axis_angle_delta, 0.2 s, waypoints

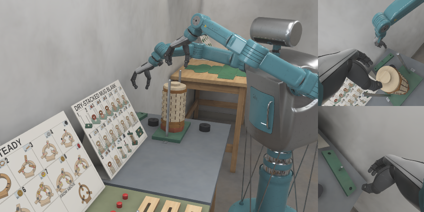R 656 -359 173, 0 0 -100, 91 -42 0, 41, tips 15 19 125, 21 75 125, 4 75 125. L 552 -114 344, 0 -1 -100, -70 72 0, 63, tips 15 -8 124, 21 -86 126, 5 -86 126. Base. Camera 1133 1348 652, -31 -90 -31, -95 31 4

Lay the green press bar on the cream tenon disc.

right position: 0.0 -0.1 0.0; rotation: 0.89 -0.47 0.00 0.1; gripper: 4.1; thumb: 0.0 0.0 0.0; index: 0.0 0.0 0.0; middle: 0.0 0.0 0.0
left position: 0.0 -0.2 0.0; rotation: 0.96 -0.28 -0.07 0.1; gripper: 6.3; thumb: 0.0 0.1 0.0; index: 0.0 0.0 0.0; middle: 0.0 0.0 0.0
base: -1.5 -4.4 5.0
